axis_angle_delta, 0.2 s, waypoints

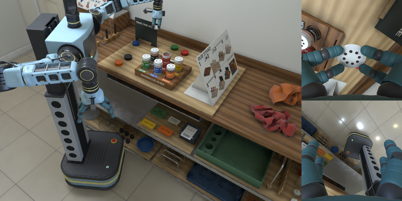R 242 -420 253, 0 0 -100, -95 -31 0, 112, tips 19 -66 131, 19 66 131, -19 66 131, -19 -66 131. L 431 447 219, -1 1 -100, 4 100 1, 25, tips 19 21 109, 19 -21 109, -19 -21 109, -19 20 109. Base. Camera 507 -1095 966, -5 74 -67, 100 9 2

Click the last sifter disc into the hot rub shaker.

right rotation: 0.93 0.37 -0.04 0.1; thumb: 0.0 0.0 0.0; index: 0.0 0.0 0.0; middle: 0.0 0.0 0.0; ring: 0.0 0.0 0.0
left position: 2.9 -7.0 -1.7; rotation: -0.07 -0.03 -1.00 6.2; gripper: 1.0; thumb: 0.0 -0.5 -0.2; index: 0.0 0.8 -0.4; middle: 0.0 0.7 -0.4; ring: 0.0 -0.7 -0.4
base: 0.0 0.0 0.0
